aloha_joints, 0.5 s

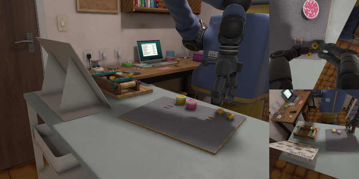R joints 129 -4 -111 105 -56 31 11, 579 245 51, 1 0 -100, -98 -18 0, 25, tips 0 -24 158, 15 22 160, -15 23 160. Torso joints 453. Base. Camera 1281 591 319, -62 -73 -29, -76 64 0
[2.256, -0.077, -1.943, 1.833, -0.982, 0.546, 0.193, 0.16, 0.000, -0.024, 0.158, 0.015, 0.022, 0.160, -0.015, 0.023, 0.160, 0.453, 0.000, 0.000, 0.000]

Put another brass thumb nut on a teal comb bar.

[2.228, -0.082, -1.956, 1.842, -0.976, 0.510, 0.199, 0.16, 0.000, -0.025, 0.158, 0.015, 0.022, 0.160, -0.015, 0.023, 0.160, 0.453, 0.000, 0.000, 0.000]
